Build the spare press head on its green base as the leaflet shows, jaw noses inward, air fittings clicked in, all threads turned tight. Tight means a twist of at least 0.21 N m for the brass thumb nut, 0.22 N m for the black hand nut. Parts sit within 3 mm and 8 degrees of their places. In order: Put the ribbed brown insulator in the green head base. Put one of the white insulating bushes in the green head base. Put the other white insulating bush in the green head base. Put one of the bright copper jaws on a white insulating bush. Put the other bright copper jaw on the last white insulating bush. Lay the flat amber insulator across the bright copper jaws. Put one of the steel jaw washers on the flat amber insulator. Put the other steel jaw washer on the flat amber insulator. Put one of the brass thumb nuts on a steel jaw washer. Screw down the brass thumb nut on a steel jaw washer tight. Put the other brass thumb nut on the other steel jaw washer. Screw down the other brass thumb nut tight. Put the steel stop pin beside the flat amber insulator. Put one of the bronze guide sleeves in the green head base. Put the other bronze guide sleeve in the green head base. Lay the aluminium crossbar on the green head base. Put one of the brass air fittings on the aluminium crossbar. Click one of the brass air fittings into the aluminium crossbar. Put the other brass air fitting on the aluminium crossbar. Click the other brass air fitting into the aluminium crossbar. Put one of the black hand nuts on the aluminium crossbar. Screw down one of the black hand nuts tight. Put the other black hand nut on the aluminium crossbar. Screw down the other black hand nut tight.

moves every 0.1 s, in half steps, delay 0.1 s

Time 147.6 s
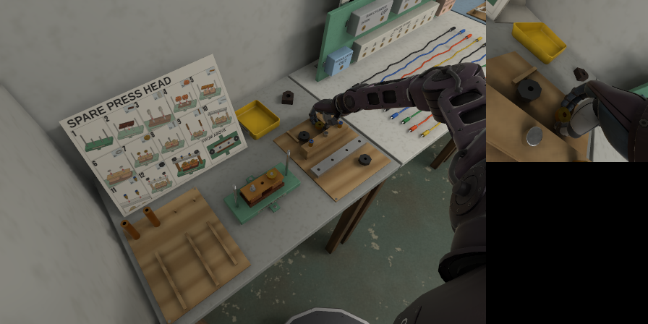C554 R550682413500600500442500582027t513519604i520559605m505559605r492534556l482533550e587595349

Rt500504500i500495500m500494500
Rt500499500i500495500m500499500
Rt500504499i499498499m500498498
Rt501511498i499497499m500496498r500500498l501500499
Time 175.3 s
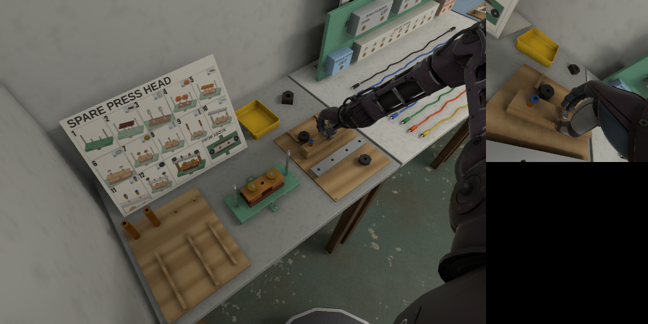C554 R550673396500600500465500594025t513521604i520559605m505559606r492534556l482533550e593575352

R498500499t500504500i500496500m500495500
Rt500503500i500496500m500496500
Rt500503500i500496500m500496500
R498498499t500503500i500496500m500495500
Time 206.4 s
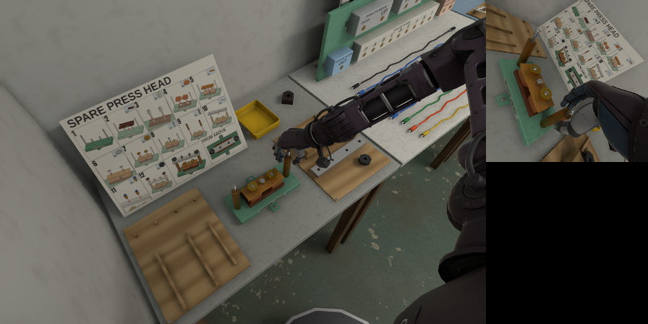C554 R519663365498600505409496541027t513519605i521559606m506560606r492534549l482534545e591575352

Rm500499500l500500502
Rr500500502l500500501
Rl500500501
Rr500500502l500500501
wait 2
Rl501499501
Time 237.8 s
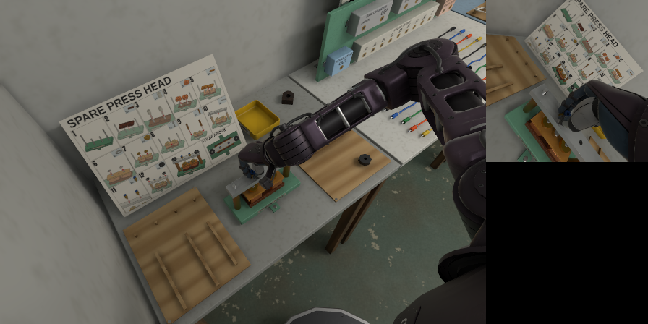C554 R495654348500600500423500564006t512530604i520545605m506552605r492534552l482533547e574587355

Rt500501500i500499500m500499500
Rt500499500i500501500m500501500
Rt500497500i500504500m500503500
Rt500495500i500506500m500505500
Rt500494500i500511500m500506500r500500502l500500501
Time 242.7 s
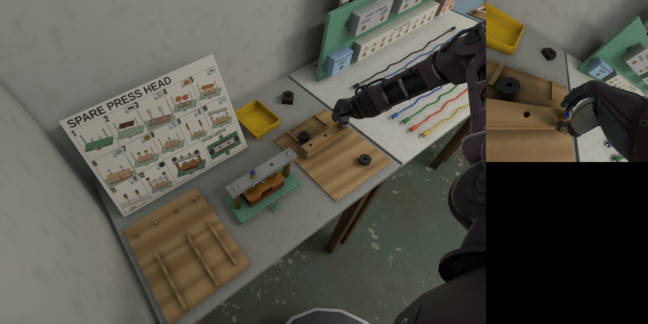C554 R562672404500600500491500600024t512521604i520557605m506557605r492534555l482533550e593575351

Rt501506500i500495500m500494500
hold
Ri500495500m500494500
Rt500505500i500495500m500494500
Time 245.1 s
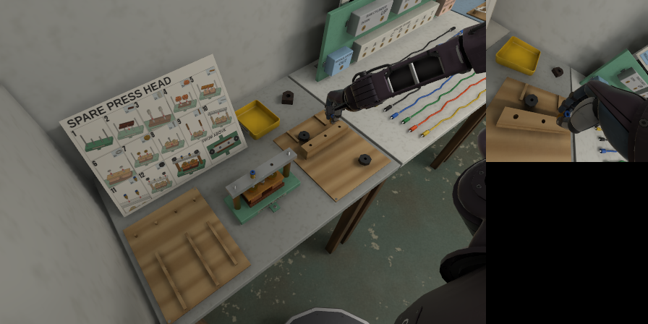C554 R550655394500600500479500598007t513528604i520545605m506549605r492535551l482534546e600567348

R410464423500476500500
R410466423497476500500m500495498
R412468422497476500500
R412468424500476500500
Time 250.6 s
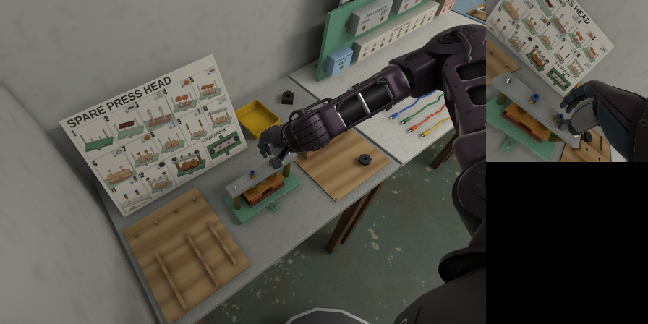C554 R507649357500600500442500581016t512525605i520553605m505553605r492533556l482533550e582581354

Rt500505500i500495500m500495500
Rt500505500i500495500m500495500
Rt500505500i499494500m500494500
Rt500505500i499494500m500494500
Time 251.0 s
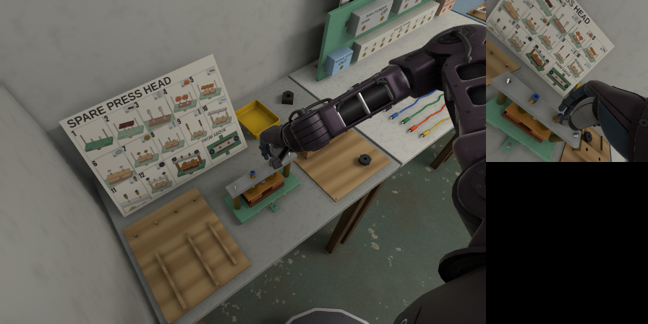C554 R507649357500600500442500581003t512531605i520547606m505547606r492533556l482533550e582581354

Rt500502499i499498499m500499499
Rt501508497i499495498m500496498r500501499l500500499
R500500500t502514495i499493497m499493497r500500498l500500498
R502502501t502519493i498491497m499491496r500500497
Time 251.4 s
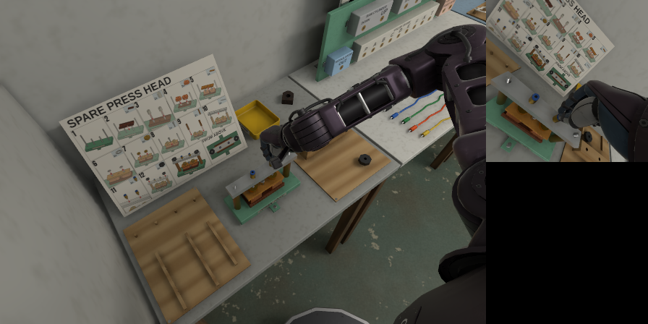C554 R507649357500600500442500581000t513536604i519543605m505543605r492534555l482533549e582581354

R502506501t501508498i499496499m500496499l501500498
R501508498t500502499i499498499m500499499r500500498l501500498
R500510497t500503499r500500498
R500512497t501507497i499495498m500497498l500501499
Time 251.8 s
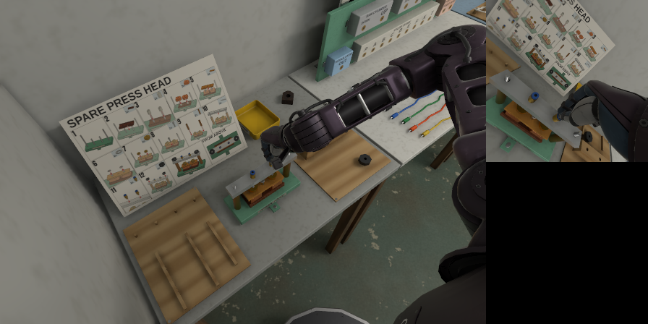C554 R507650357500600500442500581000t513537604i520543605m505542605r492534552l483533547e583581354

R500516497t502513495i498492497m499493497r499501498l500501499
R500520497t502517493i497490496m499491496l500500498
R501522498r500501498l500500498
R500524500r500501498
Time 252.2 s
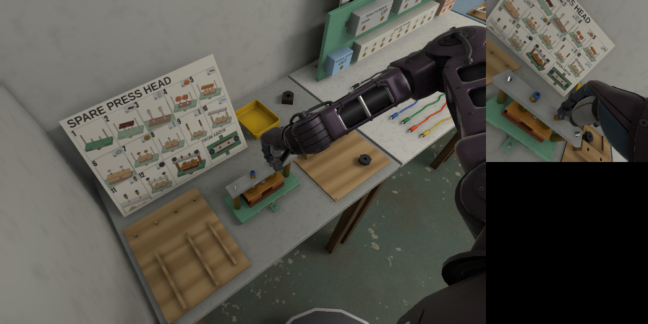C554 R507650357499600500442499581000t512539603i519542605m504541604r491534550l482534545e582581354

R500524500l500501499
Rr500501498l500501499
hold
Rl500501499
R499516502
R499508502t503514493i498491496m500493496
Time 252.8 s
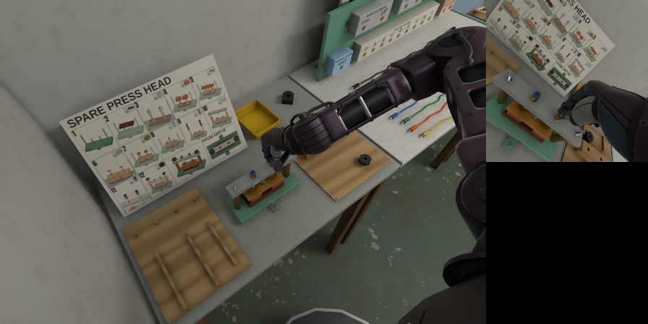C554 R507650357499600500442499581000t512540603i519543606m504541604r492536547l482535543e582581354

R499498502t502506497i500496498m500499498r500500501l500500501
R499490502t501492500i501508500m501509500r500499506l501498505
R497488500t500484501i500512500m501514501r500499507
R497492495t500484501i500512500r500499506l500499503
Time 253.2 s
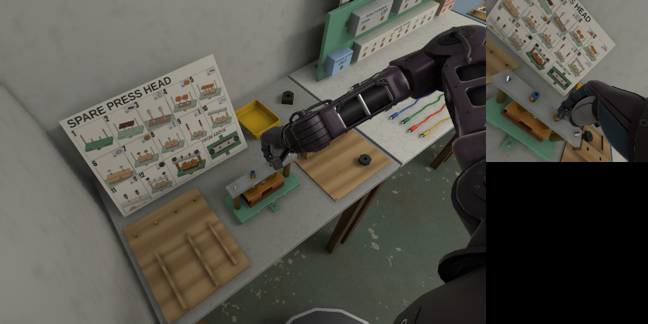C554 R507650357500600500442500581000t513538603i520545605m504544604r492535549l482535544e583581354

Rt500489501i500507500r500499503l500500501
Rl500500501
Rm500501500
Rl500500501
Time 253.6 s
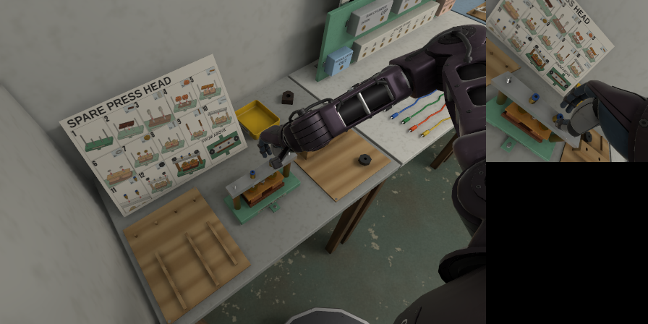C554 R507649357500600500442500581020t513523604i520556605m505555605r492534555l482533548e583581354

Rl500500501
Rl500500501
hold
Rl500499501
R501500498
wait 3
R498510499
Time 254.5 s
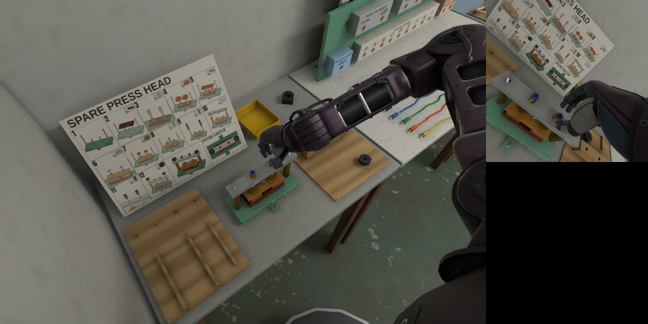C554 R507649357500600500442500581021t513522604i520556605m505556605r492534555l482532550e583581354

R500520497
R500524497
R500518500
R500512500
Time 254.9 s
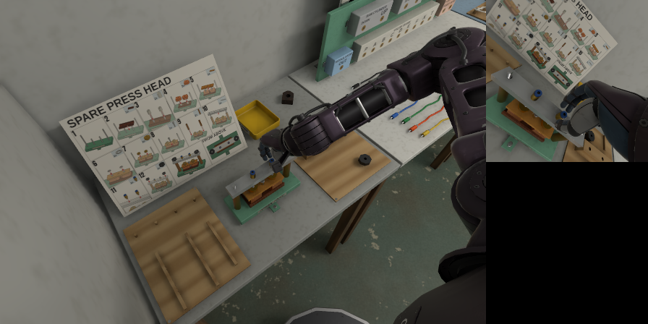C554 R507652357500600500442500581021t513522604i520556605m505556605r492534555l482532550e582582354

R500506497
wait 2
R498500499
Rt500505500i500495500m500495500
hold
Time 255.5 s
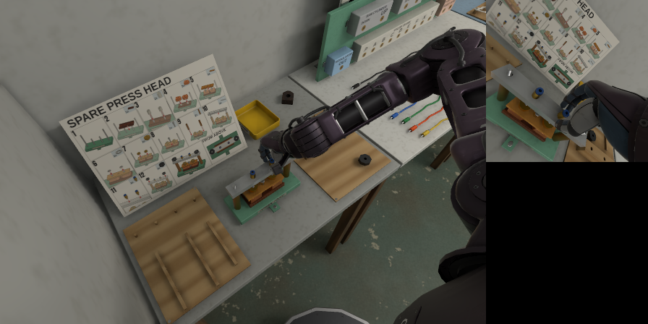C554 R507654357500600500442500581021t513522604i520556605m505556605r492534555l482532550e582583354

Ri500495500m500495500
Rt500504500i500495500m500495500
Rt500504500i500495500m500495500
Rt500504500i500494500m500500499
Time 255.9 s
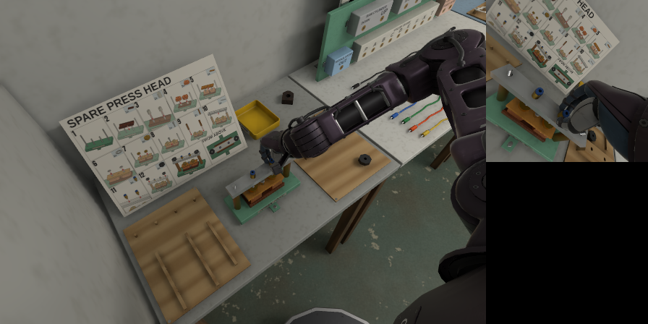C554 R507654357500600500442500581010t513527604i520550606m505551606r492534555l482532550e582583354

Rt500499500i500494500m500501499
Rt500505499i499498499m500496499
Rt500505498r500500498l501501498
Rt500507499i499499499m500494499
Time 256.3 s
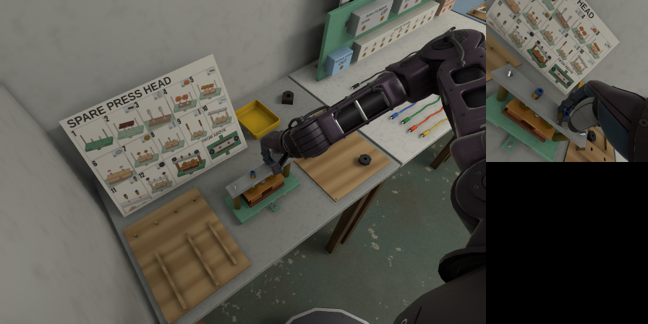C554 R507654357500600500442500581008t513528605i521546606m505550605r492534555l482532550e582583354

R500498497t500506498i499498499r500500498l501500498
R500496497r500500498l500500498
R500496497i499497499
hold
R500496497
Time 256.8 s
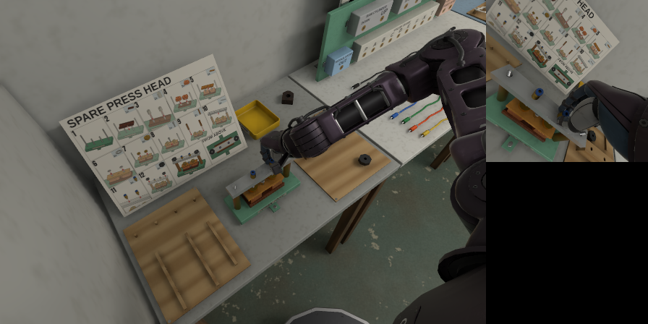C554 R507654357500600500442500581007t513528605i520547606m505549606r492533552l482533547e582583354

Rt501507498r500501499
Rl500501499
Rt501508498m500494497
Rr499501499
Rl500500499
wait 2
R500500497
R500502497t501506498m499496498r500500499
Rt500502500i500499500m500499500r500500499
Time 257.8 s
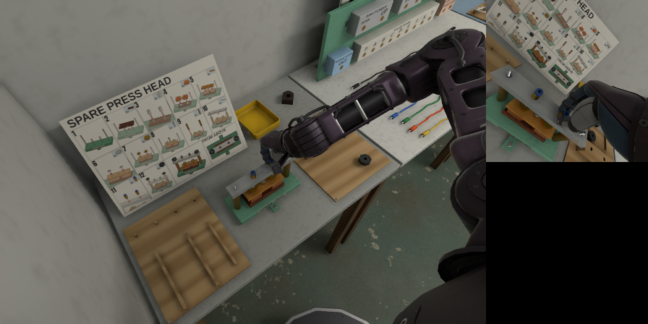C554 R507654357500600500442500581007t513529605i520547606m506549606r491535550l482534545e582583354

Rt500499500i500501500m500501500r500500501
Rt500497500i500504500m501503500r500500501
Rt500495500i500505500m500505500
Rt500493499i500510499m500507499r500500502l500499502
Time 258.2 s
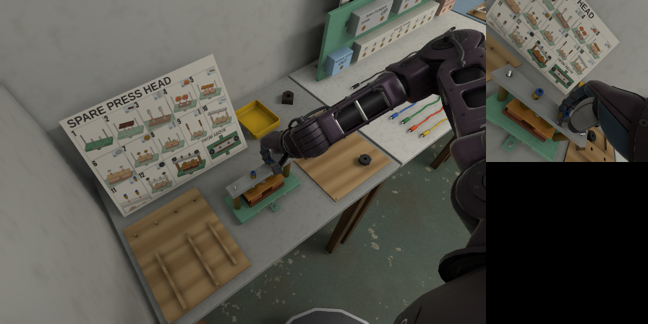C554 R507654357500600500442500581011t513526605i520549606m506552606r491535551l482534545e582583354

Rt500497500i500507500m500505499r500499503l500499503
Ri500504500m500502500l500499503
Rm500499500r500499503l501500503
Ri500499500r500500502
hold
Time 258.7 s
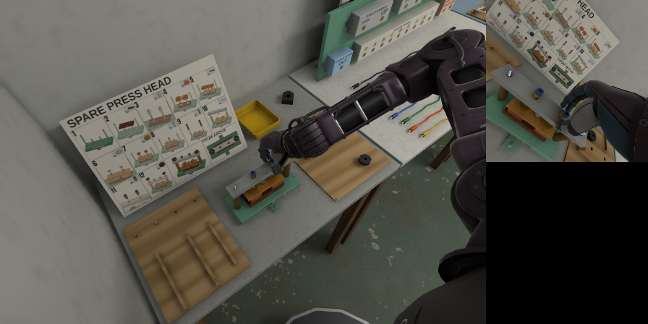C554 R507654357500600500442500581022t513522605i520557606m506557606r491534554l482533549e582583354

hold
R503478500500502500500t500489500i500511500m500511500
R512456502500506500500t500488500i500512500m500512500
R541450510501520498500
R574462520501536498500
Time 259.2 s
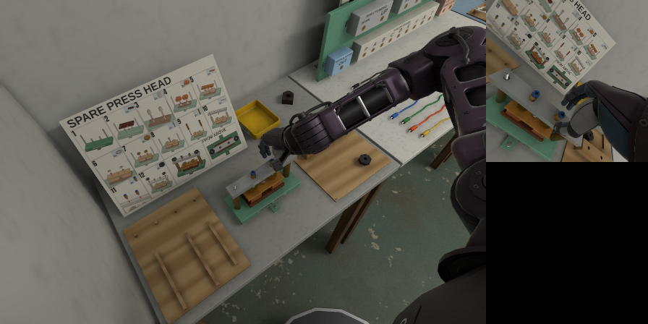C554 R508650357500600500443500582037t513515605i520564606m506564606r491534555l482533550e583581354

R599496528500548500500
R612528531500554500500
R617550532500556500500
R615556533500556500500
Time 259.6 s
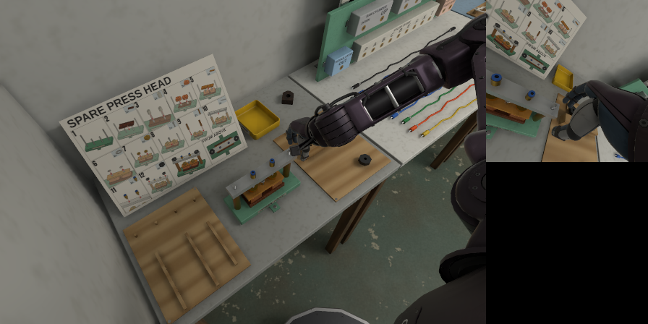C554 R527648362500600500471500596045t513511605i520568606m506568605r491534555l482533550e593572352

R615558533501556498500
R614558532501556498500
R614558532501556498500
R609556531500554500500
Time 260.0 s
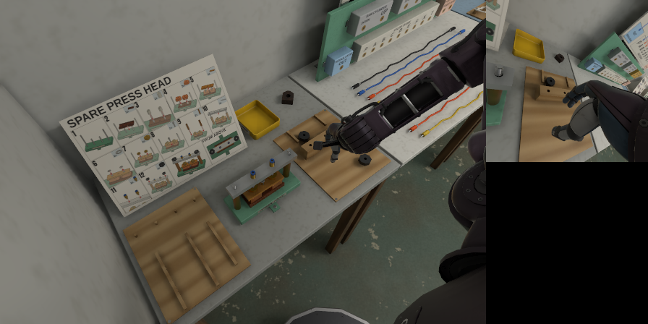C554 R551660369500600500510500599045t513511605i520568606m506568605r491534555l482533550e597569350

R601552529500550500500
R589548524501544498500
R566538518501532498500
R542526512501522498500
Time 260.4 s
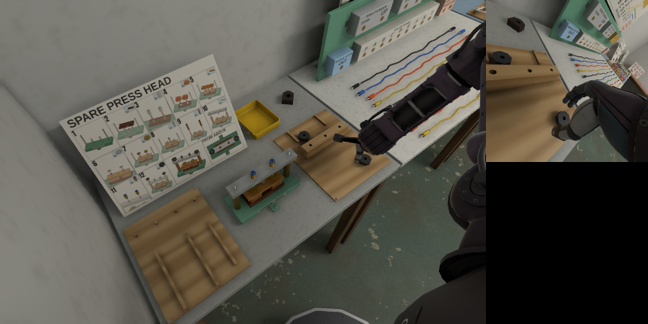C554 R572671375499600500544500590045t513511605i520568606m506568605r491534555l482533550e597570350

R519514505
hold
hold
hold
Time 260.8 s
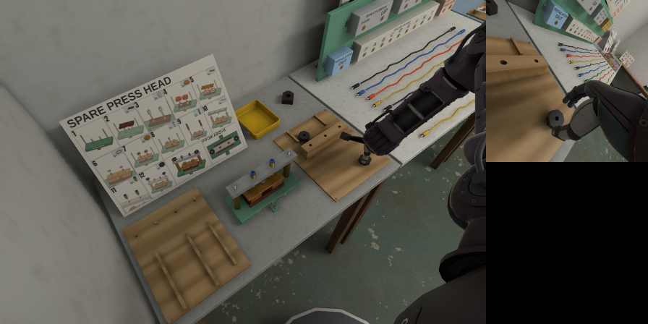C554 R578675377500600501553499585045t513511605i520568606m506568605r491534555l482533550e596572350

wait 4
R497512497
R496526499
R497532500
R498528499
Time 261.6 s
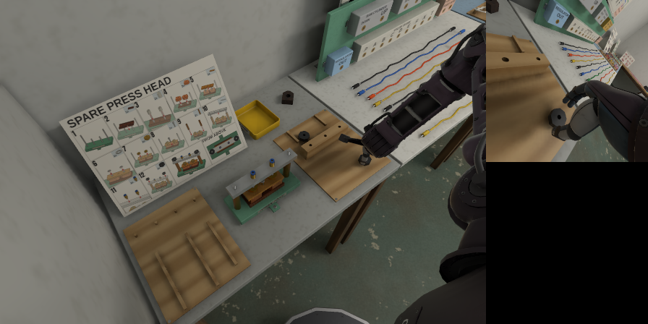C554 R577678377500600501553500585045t513511605i520568606m506568605r491534555l482533550e595574351

R500518497
hold
hold
R498498499t500506500i500495500m500495500
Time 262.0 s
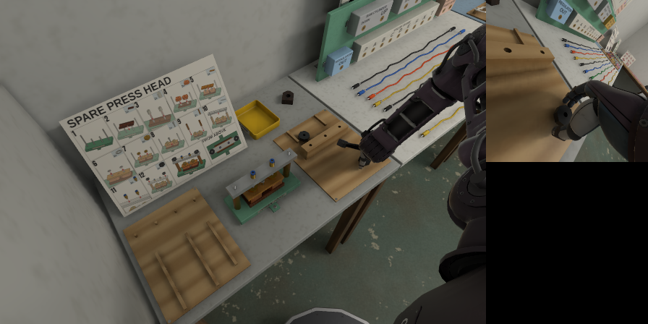C554 R578682377500600501553499585045t513511605i520568606m506568605r491534555l482533550e593577351

hold
Rt500506500i500495500m500495500
Rt500505500i500494500m500495500
Rt500505500i500494500m500495500
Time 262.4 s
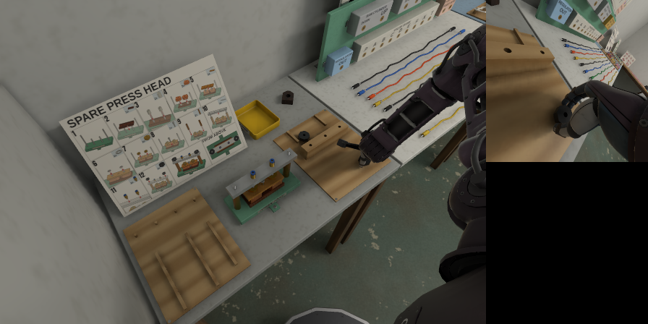C554 R577682377500600501553499585033t513517605i520563606m506563605r491534555l482533550e593577351

Rt500505500i500494500m500494500
Rt500504499i500498499m499498499
Rt501512497i499495498m499496498r500500499l500500499
Rt501519495i499493498m499493497r500500497l500500498
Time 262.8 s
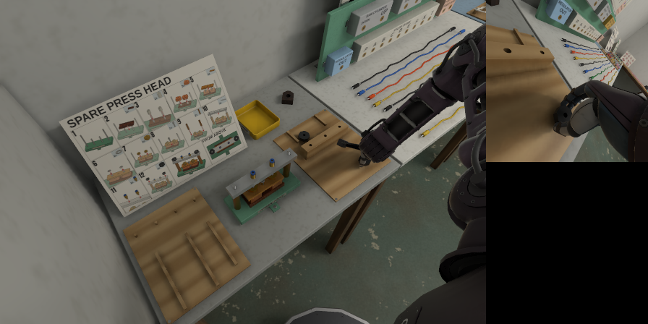C554 R577681377500600501553499585029t513517605i520559605m505560606r491534555l482533550e593577351

Rt501519495i499492498m500491497
Ri499491498m500490497l501500498
Rr500500498l501500498
Rr500500498
Rt501518495r500500498l500500498
hold
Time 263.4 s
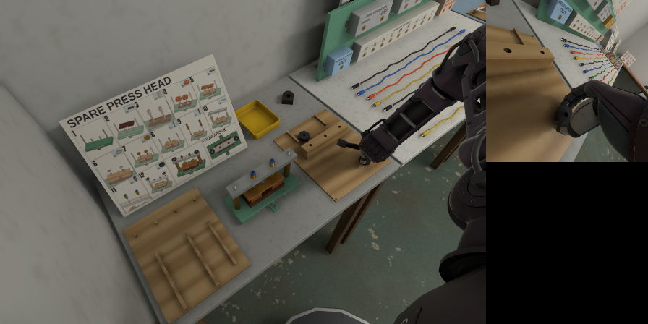C554 R577682377500600501553499585027t513520604i520558605m505560605r492534551l483533546e593577351

Rr500500498l500500498
R496486499
R491466498500498500500
R471448491498488499500r500501498l500501499
R439436486498472499500
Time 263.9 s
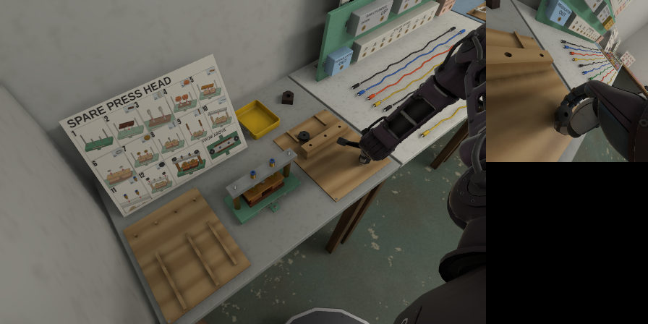C554 R577679377500600501552499585027t513520604i520558605m505560605r492534549l482533544e594575351

R410434480500460500500
R393438476500454500500
R385442475500452500500
R385444475499450502500
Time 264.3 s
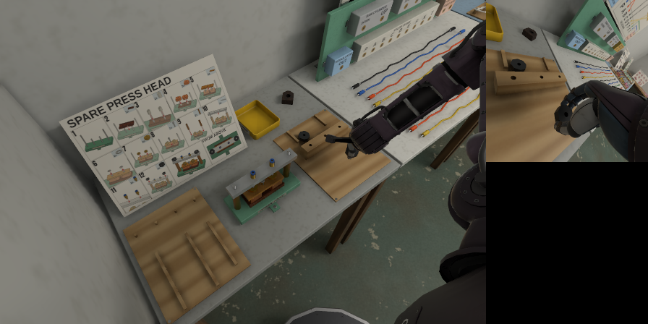C554 R561666374500600500530500595027t513520604i520558605m505560605r492535547l482534543e596570350

R385444475497450500500
R384444474498448499500
R388446475500450500500
R395450476500454500500
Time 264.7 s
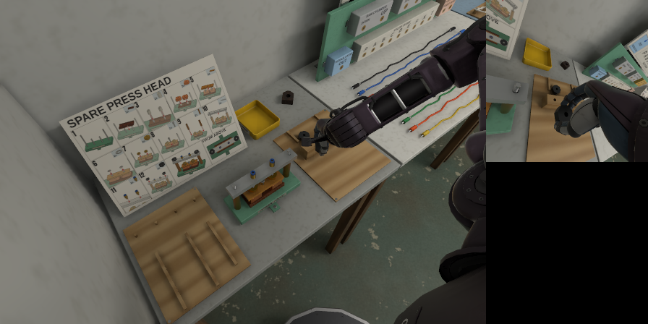C554 R537654369501600499495501600027t513520604i520558605m505560605r492535547l482534543e594571351

R413466480499462502500
R439490486500472500500
R465506492500484500500
hold
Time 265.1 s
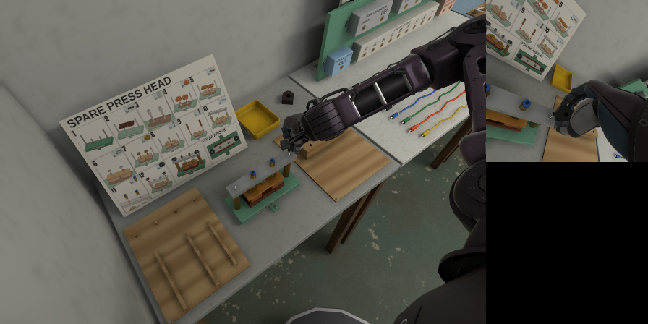C554 R520648365502600499468501595027t513520604i520558605m505560605r492535547l482534543e589576353

hold
hold
hold
hold
Rt500518495r500501499l500501499
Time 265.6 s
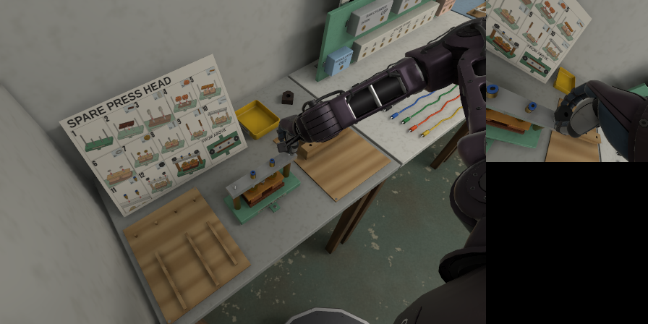C554 R518648365501600499465501594027t513520604i520558605m505560605r492535547l482534543e588577353

hold
hold
hold
R500500500
R500500500502500501500
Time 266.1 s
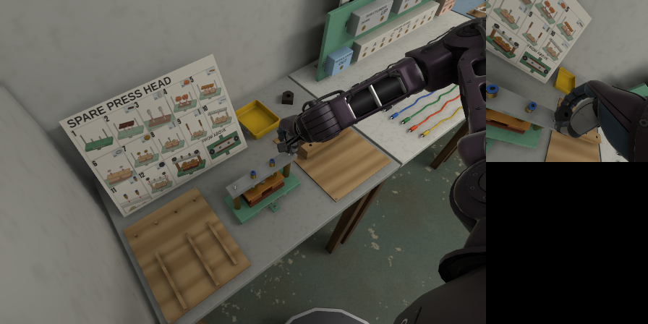C554 R518648365501600499465501594027t512520604i520558605m505560605r492535547l482535542e588577353

R501502498
R500506497
R500510497
R498512499
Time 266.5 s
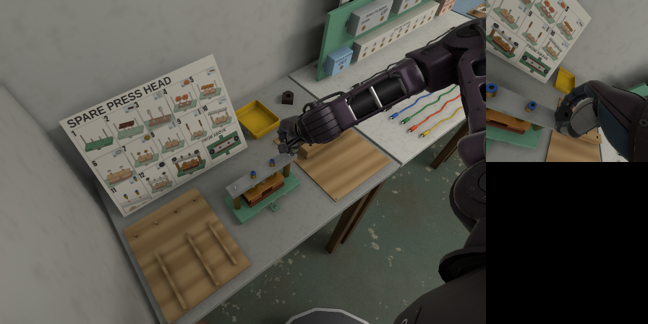C554 R518649365501600500465500594027t512520604i520558605m505560605r492535547l482535542e588577353

R498510499
R500510497
R500510497
R498512499
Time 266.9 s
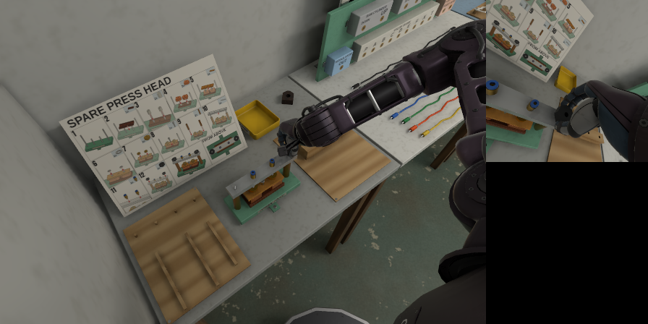C554 R518652365501600500465500594027t512520604i520558605m505560605r492535547l482535542e587578353

R500508500
R500500497
R500500500
R500500500
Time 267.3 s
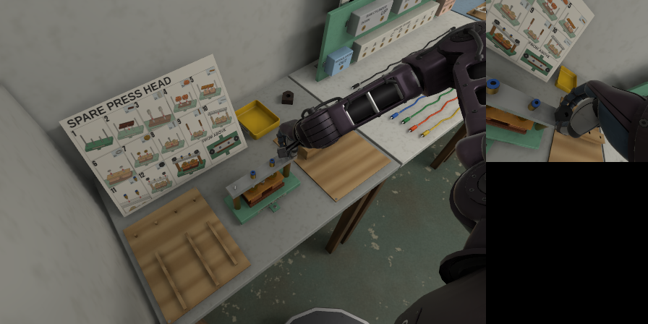C554 R518652365501600500465500594027t512520604i520558605m505560605r492535547l482535542e587579353

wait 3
Rt500517495i498492498r500501500
Rt500508498i499496499m500496498
Rt500499500i500501500m500501500r500499500
R501500498t500498500i500502500m500503500r500499500
Rt500496500i500504500m500504500
Rt500493500i500509500m500508500r500500501l500499502
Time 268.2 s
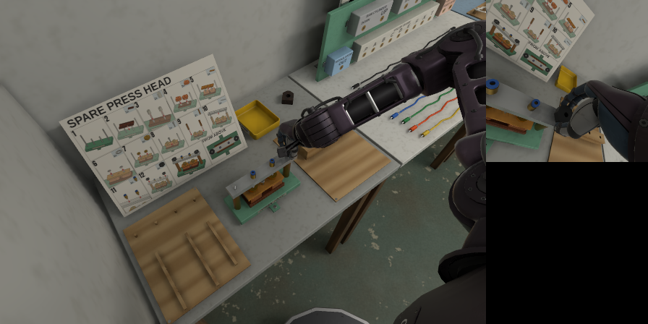C554 R518652365501600500465500594030t513517604i520559605m505561605r492535547l482535542e587579353

Ri500509500m500505500r500499505l500498505
Rt500496500i500505500r500499504l500499503
Rt500499500l501498503
R495500503r499501503l501499502
